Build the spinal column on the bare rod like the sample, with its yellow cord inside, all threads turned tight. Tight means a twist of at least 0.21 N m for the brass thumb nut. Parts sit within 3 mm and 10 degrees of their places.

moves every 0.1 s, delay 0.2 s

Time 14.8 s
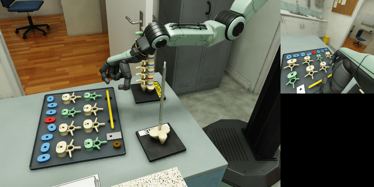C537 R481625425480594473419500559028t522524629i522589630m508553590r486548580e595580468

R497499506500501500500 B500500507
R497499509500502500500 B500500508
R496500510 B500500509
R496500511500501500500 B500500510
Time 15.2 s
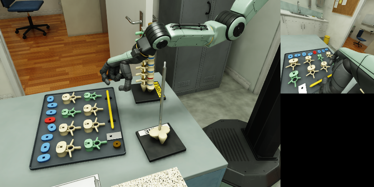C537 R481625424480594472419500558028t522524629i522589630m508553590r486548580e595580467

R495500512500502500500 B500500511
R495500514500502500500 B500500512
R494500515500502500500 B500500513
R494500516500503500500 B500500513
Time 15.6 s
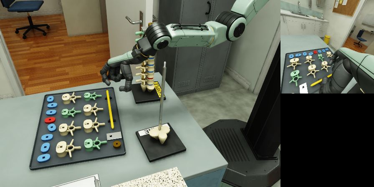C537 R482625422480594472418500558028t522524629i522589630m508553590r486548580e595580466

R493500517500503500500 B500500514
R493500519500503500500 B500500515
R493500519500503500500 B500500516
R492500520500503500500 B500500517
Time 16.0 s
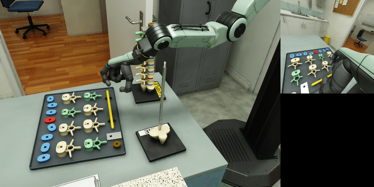C537 R482625421480594472418500558028t522524629i522589630m508553590r486548580e596580465

R491500522500503500500 B500500518
R491500523500503500500 B500500518
R491500524500503500500 B500500518
R490500525500504500500 B500500519
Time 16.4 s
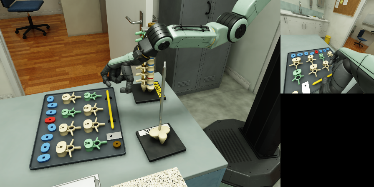C537 R483625420481594472418500557028t522524629i522589630m508553590r486548580e596581465

R490500526501504500500 B500500520
R490500525501504500500 B500500521
R489500527500504500500 B500500522
R489500528500504500500 B500500522
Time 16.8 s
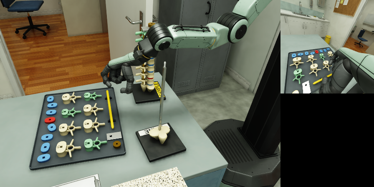C537 R483625420481594472418500557028t522524629i522589630m508553590r486548580e596581464

R488500529500504500500 B500500522
R488499530500504500500 B500500522
R487499531500505500500 B500500523
R487500531500505500500 B500500523
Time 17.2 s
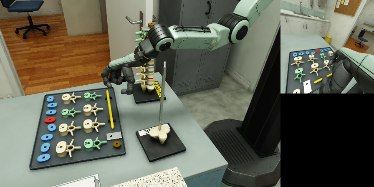C537 R484625418481594472417500556028t522524629i522589630m508553590r486548580e597581463

R488500530500505501500 B500500523
R488500531500505501500 B500500524
R487500532501504500500 B500500524
R486499532501504500500 B500500524
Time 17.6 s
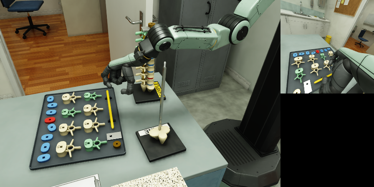C537 R484625418481594471417500556028t522524629i522589630m508553590r486548580e597582462

R486500533500505500500 B500500524
R487500533500505500500 B500500525
R487500533500505500500 B500500525
R487500533500505500500 B500500524
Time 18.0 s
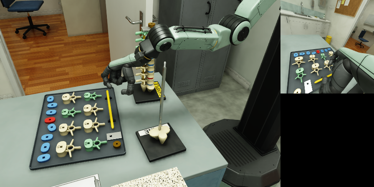C537 R484625418481594472417500556028t522524629i522589630m508553590r486548580e598582461

R487500533500505500500 B500500524
R486500533500505500500 B500500524
R486500533501505500500 B500500524
R487500533501505500500 B500500524
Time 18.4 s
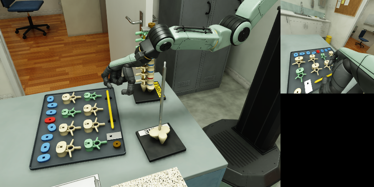C537 R484625417481594471417500556028t522524629i522589630m508553590r486548580e598582460

R487499533500505500500 B500500524
R487499532500505500500 B500500524
R487500532500505500500 B500500523
R486500532500505500500 B500500523
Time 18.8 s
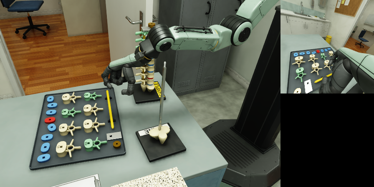C537 R484625417481594471417500556028t522524629i522589630m508553590r486548580e599582459

R486500532500505501500 B500500523
R487500531501505501500 B500500522
R488500531501505500500 B500500521
R488499531500504500500 B500500521
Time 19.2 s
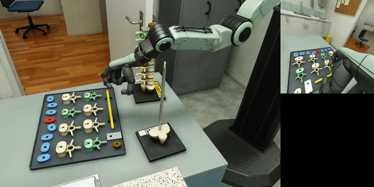C537 R484625417481594471417500556028t522524629i522589630m508553590r486548580e599582459

R488500530500504500500 B500500521
R488500528500504500500 B500500520
R488499527500504500500 B500500519
R489500528500504500500 B500500519
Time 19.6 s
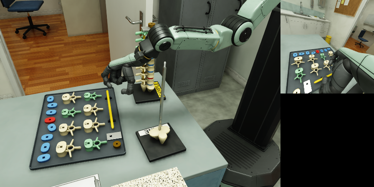C537 R484625418481594472417500556028t522524629i522589630m508553590r486548580e599581458

R490500527500504500500 B500500519
R490500525501504500500 B500500518
R490500525501504500500 B500500516
R490500524500504500500 B500500515
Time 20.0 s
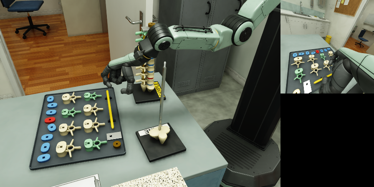C537 R484625419481594471417501556028t522524629i522589630m508553590r486548580e599581458

R491501524500504500500 B500500515
R492500522500503500500 B500500515
R492500520500503500500 B500500514
R492500519500503501500 B500500513
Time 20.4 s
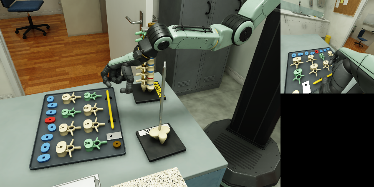C537 R483625420481594472418500557028t522524629i522589630m508553590r486548580e599580458

R492500519500503501500 B500500512
R493500518500503500500 B500500510
R493499516 B500500510
R494499515501502500500 B500500509
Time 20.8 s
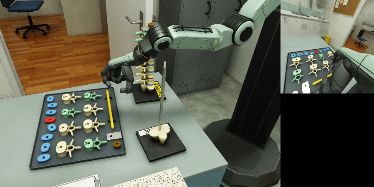C537 R483625420480594472418500557028t522524629i522589630m508553590r486548580e599581458

R495500513500502500500 B500500508
R495500512500502500500 B500500507
R496500512500502500500 B500500506
R496499510 B500500505
